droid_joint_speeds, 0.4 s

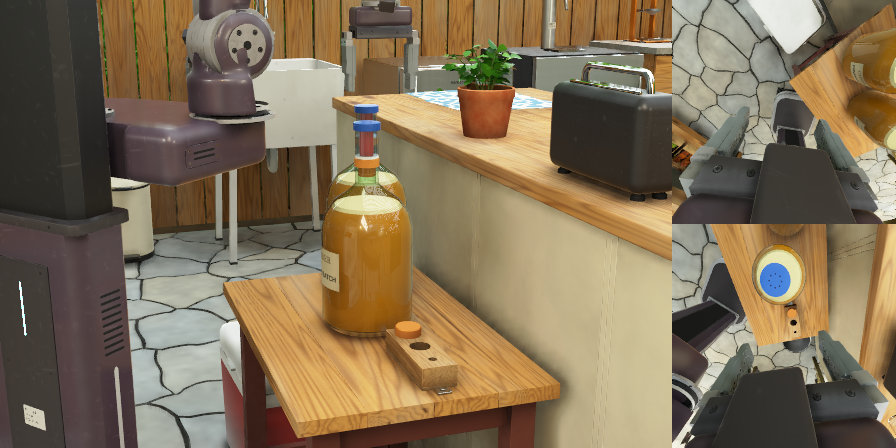R joints 25 3 3 129 0 46 -71, 310 -303 456, -1 0 -100, 73 -68 0, 94. L joints -4 14 27 95 0 44 4, 441 164 388, 0 0 -100, 0 -100 0, 94. Torso joints 709. Base. Camera -983 -1031 615, 82 52 -26, 53 -85 -1

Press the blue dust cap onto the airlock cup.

done
